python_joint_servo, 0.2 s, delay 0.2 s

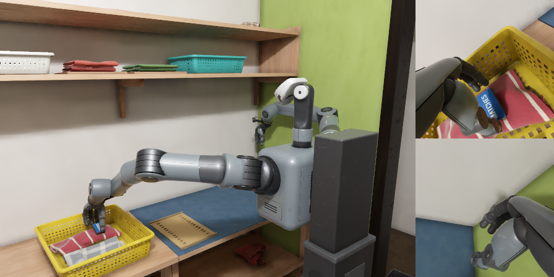R joints 99 77 -97 62 -88 60 -148, 702 -419 275, 0 0 -100, 91 -42 0, 45, tips 17 16 124, 26 78 124, 6 78 125, -15 78 121. L joints 77 87 -106 78 100 -24 15, 625 566 63, -1 0 -100, -99 -13 1, 64, tips 17 -6 124, 27 -87 125, 6 -87 124, -16 -87 121. Torso joints 608. Base. Camera -602 804 663, 82 -53 -20, -55 -84 -2
right.servo_j([1.729, 1.343, -1.694, 1.075, -1.538, 1.043, -2.581])
right.gripper.move(0.045)
right.move_thumb(0.017, 0.016, 0.124)
right.move_index(0.026, 0.078, 0.124)
right.move_middle(0.006, 0.078, 0.125)
right.move_ring(-0.015, 0.078, 0.121)
left.servo_j([1.339, 1.510, -1.842, 1.363, 1.748, -0.426, 0.262])
left.gripper.move(0.064)
left.move_thumb(0.017, -0.006, 0.124)
left.move_index(0.027, -0.087, 0.125)
left.move_middle(0.006, -0.087, 0.124)
left.move_ring(-0.016, -0.087, 0.121)
torso.move(0.608)
base.move(0.000, 0.000, 0.000)

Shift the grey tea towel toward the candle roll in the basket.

right.servo_j([1.730, 1.343, -1.694, 1.074, -1.538, 1.045, -2.582])
right.move_index(0.027, 0.078, 0.125)
left.servo_j([1.409, 1.541, -1.876, 1.389, 1.766, -0.460, 0.251])
left.move_index(0.027, -0.086, 0.125)
left.move_middle(0.006, -0.086, 0.124)
torso.move(0.607)
